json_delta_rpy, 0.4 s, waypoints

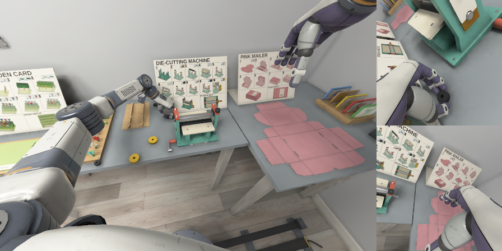R 480 -137 405, 0 0 -100, 100 0 0, 96, tips 15 -12 123, 21 106 124, 4 106 125, -13 107 122, -28 104 102. L 659 267 16, 0 0 -100, -14 99 0, 20, tips 15 -26 125, 24 -62 126, 6 -62 126, -10 -40 66, -22 -39 60. Base. Camera 128 18 538, 67 16 -72, 23 -97 0

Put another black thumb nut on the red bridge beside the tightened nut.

{"right": {"position": {"x": 0.2, "y": 0.1, "z": -0.1}}, "left": {"position": {"x": 0.0, "y": 0.1, "z": 19.1}, "grip": 0.03, "thumb": {"thumb_x": 0.9, "thumb_y": -10.2, "thumb_z": -2.0}, "index": {"index_x": -1.0, "index_y": 1.6, "index_z": -0.9}, "middle": {"middle_x": 0.0, "middle_y": 5.6, "middle_z": -1.1}, "ring": {"ring_x": 0.0, "ring_y": 0.0, "ring_z": -2.5}, "little": {"little_x": 1.0, "little_y": 0.0, "little_z": -3.0}}}
